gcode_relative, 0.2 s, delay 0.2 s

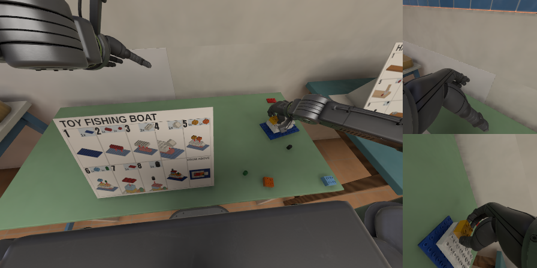R 473 -365 86, 12 -36 -93, 95 32 0, 26, tips 14 20 104, 20 58 105, 5 58 105, -9 36 47, -18 35 42. L 477 125 364, 53 -51 -67, -69 -73 1, 81, tips 13 10 103, 18 -89 104, 3 -89 105, -11 -90 102, -24 -88 86. Base. Camera 122 -7 535, 56 -5 -83, -10 -100 0

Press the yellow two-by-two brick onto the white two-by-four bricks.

T1 G91 G1 X0.2 Y-0.9 Z0.2 A0.0 B-0.1 C-0.2 S11.0
